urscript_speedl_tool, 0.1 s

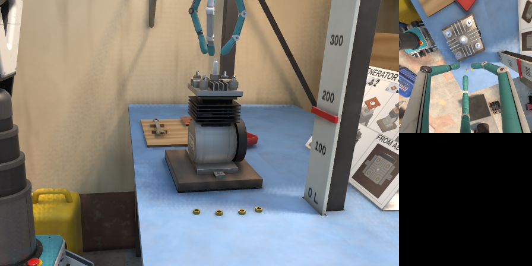R 32 50 791, 0 100 0, 74 0 -67, 32, tips 0 -23 200, 19 12 200, -19 11 199. Camera 1121, 1 29 96, 100 -5 0

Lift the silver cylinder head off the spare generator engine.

speedl(in_tool([0.174, -0.056, 0.028, 0.00, -0.01, -0.96]), a=5)
rq_move(208)
set_thumb([0.000, 0.000, 0.000])
set_index([0.000, 0.000, 0.000])
set_middle([0.000, 0.000, 0.000])
